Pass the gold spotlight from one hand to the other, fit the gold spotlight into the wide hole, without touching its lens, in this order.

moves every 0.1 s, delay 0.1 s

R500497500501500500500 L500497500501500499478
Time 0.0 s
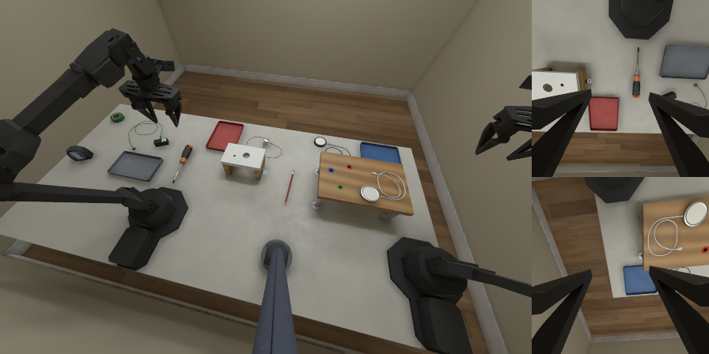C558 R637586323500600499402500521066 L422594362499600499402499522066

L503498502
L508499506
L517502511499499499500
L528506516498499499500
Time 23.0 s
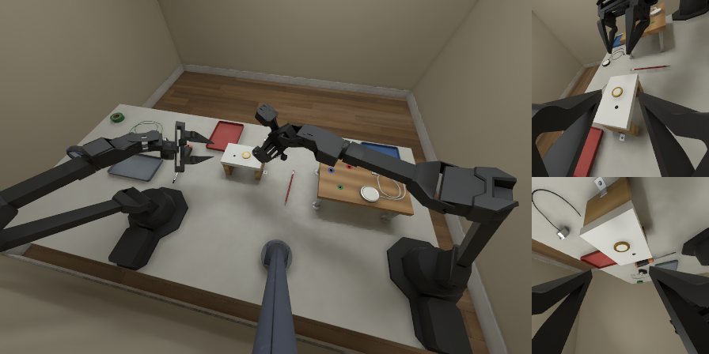C558 R493620359446574541441502419066 L454611351587542526505545411042

hold
hold
R504478498
hold
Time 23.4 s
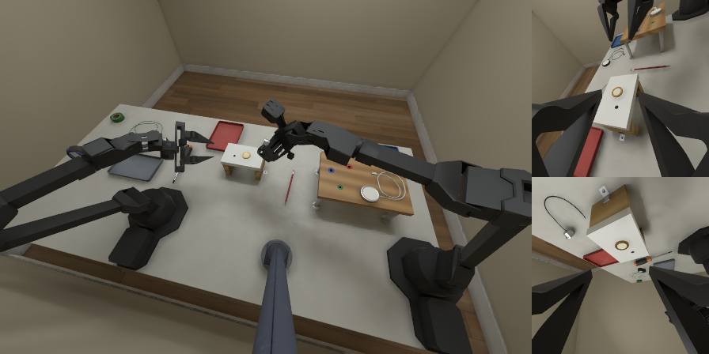C558 R498615356446574541441502419066 L454611351587542526505545411042

hold
hold
hold
hold
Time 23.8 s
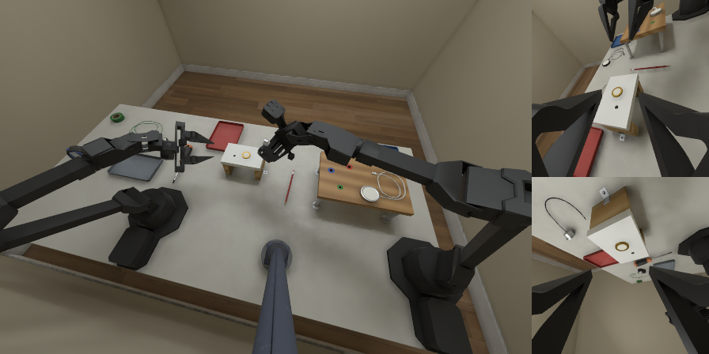C558 R498615356447574540441502419066 L454611351587542526505545411042

hold
hold
hold
hold
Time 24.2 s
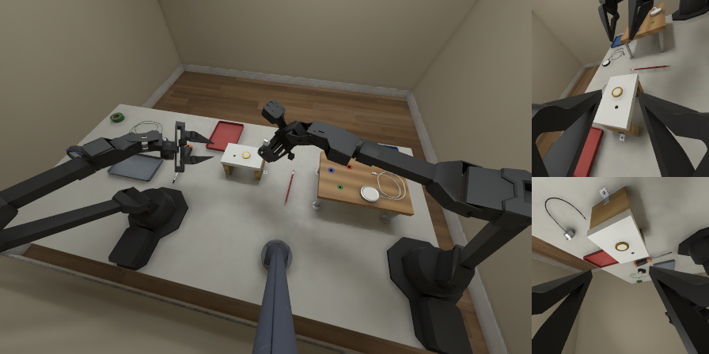C558 R498615356447574540441502419066 L454611351587542526505545411042

done
